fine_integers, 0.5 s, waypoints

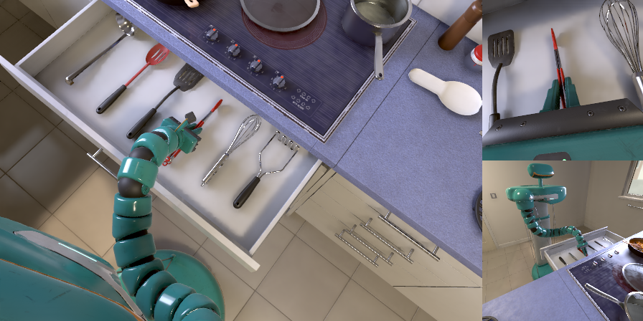R 557 229 23, 67 0 -74, 1 -100 0, 11. Camera 248 -109 1054, 29 15 -94, 61 -79 6
55671,22930,2274,-29279,-92,-11368,1128

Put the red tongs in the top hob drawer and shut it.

55666,22922,2317,-29285,-96,-11345,6357
